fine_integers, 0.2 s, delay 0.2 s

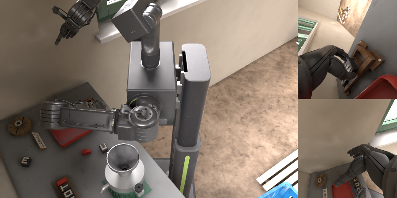R 430 -209 457, 62 23 -75, 3 -96 -26, 81, tips 13 -10 103, 18 89 104, 3 90 105, -11 90 102, -24 88 86. L 325 -157 37, 29 -39 -87, 80 60 0, 39, tips 12 -11 104, 19 -63 105, 5 -63 106, -9 -36 47, -18 -35 43. Base. Camera 48 771 1170, 1 -67 -74, -100 -1 0
42989,-20896,45729,-27160,811,-9485,8060,1253,-1039,10328,1775,8901,10426,330,8963,10527,-1055,8992,10217,-2364,8786,8575,32493,-15658,3698,11960,23855,-3065,3913,1233,-1118,10442,1946,-6280,10509,517,-6300,10561,-854,-3570,4711,-1812,-3463,4279,0,0,0

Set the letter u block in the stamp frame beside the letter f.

42973,-20900,45746,-27152,809,-9503,8060,1252,-1034,10329,1776,8898,10428,330,8961,10528,-1056,8989,10218,-2364,8784,8576,32057,-14213,6516,13364,23255,-3365,5767,1229,-339,10445,1942,-7368,10508,519,-7447,10564,-853,-3410,5120,-1764,-3314,4586,-1,-14,0
